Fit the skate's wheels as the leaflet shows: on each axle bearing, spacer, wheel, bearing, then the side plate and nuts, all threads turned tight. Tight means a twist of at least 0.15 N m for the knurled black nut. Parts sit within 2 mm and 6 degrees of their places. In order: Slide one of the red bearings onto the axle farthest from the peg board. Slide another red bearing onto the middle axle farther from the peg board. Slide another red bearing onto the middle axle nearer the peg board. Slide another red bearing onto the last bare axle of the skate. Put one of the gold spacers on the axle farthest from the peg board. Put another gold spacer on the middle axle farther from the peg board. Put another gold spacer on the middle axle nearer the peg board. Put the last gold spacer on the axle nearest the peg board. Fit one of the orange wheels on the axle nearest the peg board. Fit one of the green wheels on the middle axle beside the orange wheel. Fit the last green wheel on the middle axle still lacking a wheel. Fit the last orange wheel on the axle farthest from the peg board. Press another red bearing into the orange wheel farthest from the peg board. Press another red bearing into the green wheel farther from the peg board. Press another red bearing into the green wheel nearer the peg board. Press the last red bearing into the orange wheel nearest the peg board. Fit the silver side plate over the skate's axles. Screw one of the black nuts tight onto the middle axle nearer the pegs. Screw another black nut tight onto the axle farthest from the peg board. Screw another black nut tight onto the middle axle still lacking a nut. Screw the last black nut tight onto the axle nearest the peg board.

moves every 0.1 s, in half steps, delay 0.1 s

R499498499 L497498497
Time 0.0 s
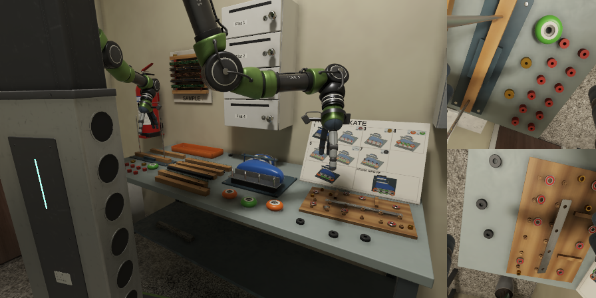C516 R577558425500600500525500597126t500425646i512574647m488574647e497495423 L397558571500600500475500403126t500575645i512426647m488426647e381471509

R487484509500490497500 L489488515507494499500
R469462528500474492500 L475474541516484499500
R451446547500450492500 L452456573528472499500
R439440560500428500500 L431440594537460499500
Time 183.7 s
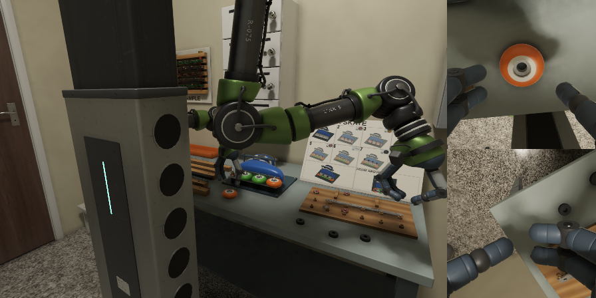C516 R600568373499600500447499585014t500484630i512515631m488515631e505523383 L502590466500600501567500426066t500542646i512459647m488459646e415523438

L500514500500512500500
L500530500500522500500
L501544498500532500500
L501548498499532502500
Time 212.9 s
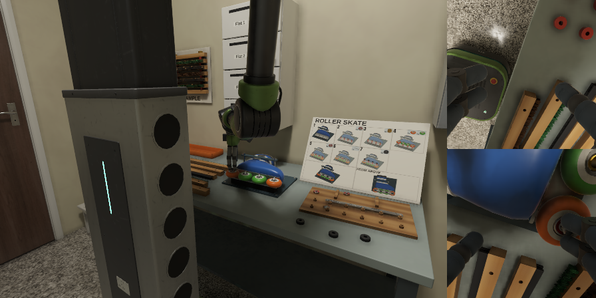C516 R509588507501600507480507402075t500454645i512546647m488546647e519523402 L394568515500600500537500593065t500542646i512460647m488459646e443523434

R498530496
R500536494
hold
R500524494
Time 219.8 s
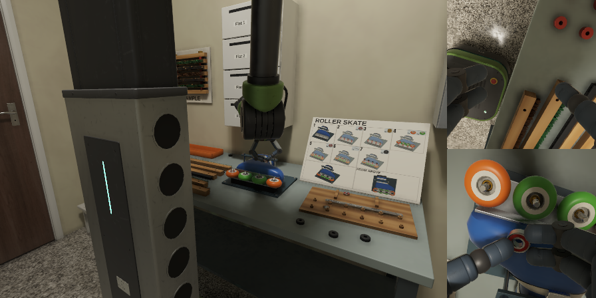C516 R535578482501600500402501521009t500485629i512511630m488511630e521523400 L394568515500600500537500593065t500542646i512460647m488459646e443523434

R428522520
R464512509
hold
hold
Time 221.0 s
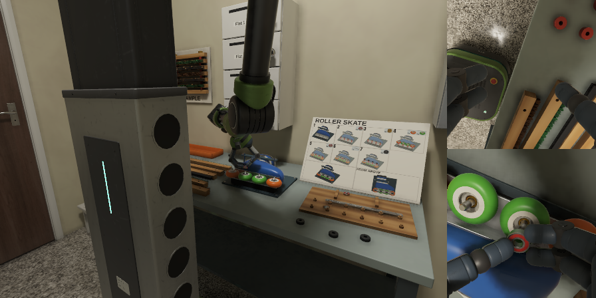C516 R519587487515599500402515515009t500485629i512511630m488511630e516522407 L394568515500600500537500593065t500542646i512460647m488459646e443523434

R500516497
hold
hold
hold
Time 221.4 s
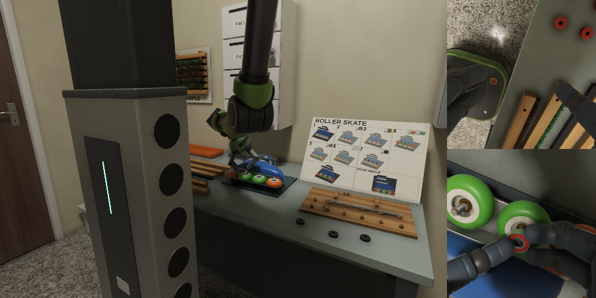C516 R519589487515599500402515515009t500485629i512511630m488511630e516522408 L394568515500600500537500593065t500542646i512460647m488459646e443523434

Rt500503498i500498499m500498499
R500498497t500500501i500499500m500499500
R500496497t500498500i500502500m500502500
R503490497499500504500t500497500i500503500m500503500
R511476496501500527500t500497500i500504500m500504500
R520462496501500551500t500499500i500505500m500505500
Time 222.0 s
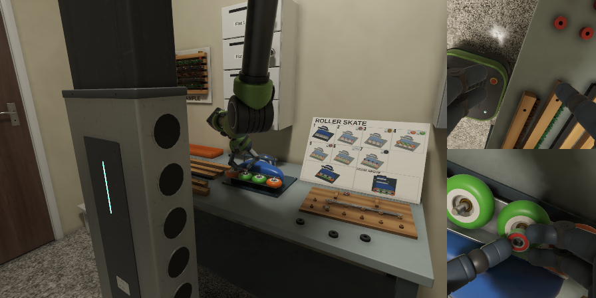C516 R519589487514599500402514515013t500483629i512512630m488512630e516522407 L394568515500600500537500593065t500542646i512460647m488459646e443523434

R518466494503500549500
R511478496m500503501
Ri500501501
hold
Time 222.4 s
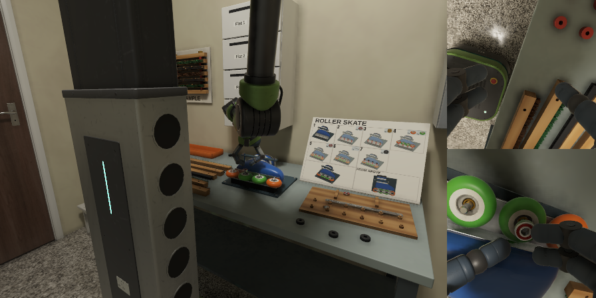C516 R521584487490599501402490515017t500482629i512517630m488517631e520523403 L394568515500600500537500593065t500542646i512460647m488459646e443523434

hold
R498498499t500496508i500490503m500490503
Rt500511506
Rt500511506i500490503m500490503
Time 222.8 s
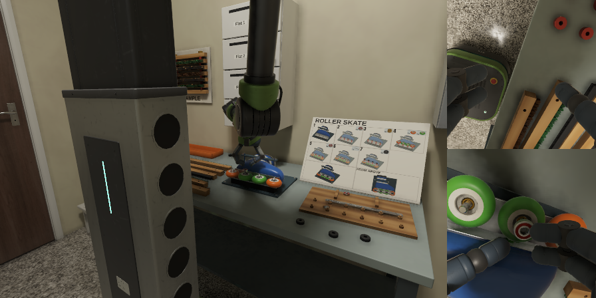C516 R521584487490599501402490515016t500481633i512513633m488514633e520523403 L394568515500600500537500593065t500542646i512460647m488459646e443523434

Rt500511506i500489502m500489502
Rt500508506i500489502m500489502
Rt500503506i500492502m500492502
Rt500499506i500498504m500498504
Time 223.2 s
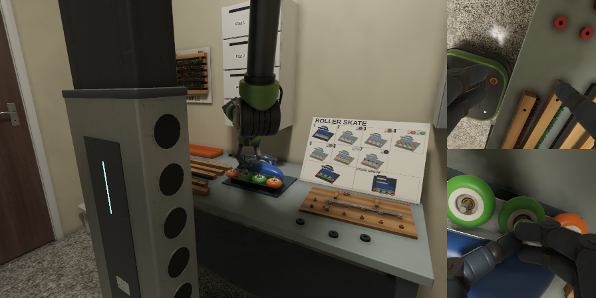C516 R521584487490600501402490515000t500493641i512502636m488502636e520523403 L394568515500600500537500593065t500542646i512460647m488459646e443523434

Ri500502505m500501505
Ri500503505m500503505
Ri500505505m500505505
Ri500505505m500505505
hold
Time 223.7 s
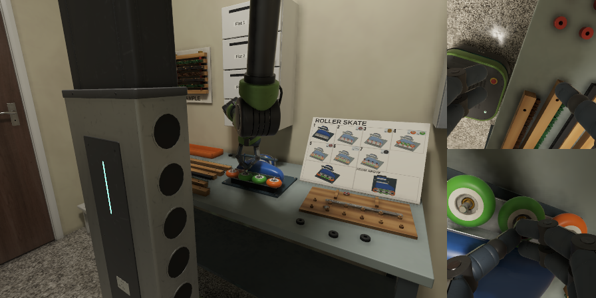C516 R521584487490600501402490515000t500491646i512505644m488505644e520523403 L394568515500600500537500593065t500542646i512460647m488459646e443523434

Rm500502502
R500500497
R500506497
R500512497
R500516497
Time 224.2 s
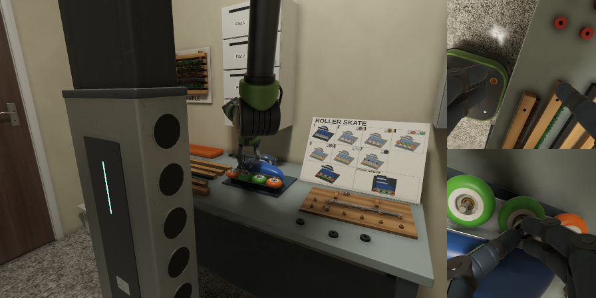C516 R521584487490600501402490515000t500491646i512508647m488508647e520523403 L394568515500600500537500593065t500542646i512460647m488459646e443523434

R501520496
R501526496
R501530496500500500500m500501501
R501530496i500500501m500502501
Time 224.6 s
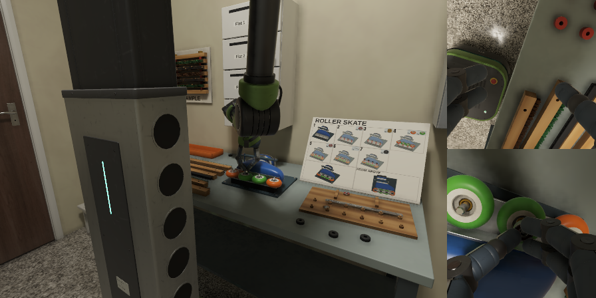C516 R521586487490599501402490515000t500491646i512508646m488508646e520523403 L394568515500600500537500593065t500542646i512460647m488459646e443523434

R501530496t500499500m500502502
R501528496500500497500m500503502
R500528494500500494500
R500526494
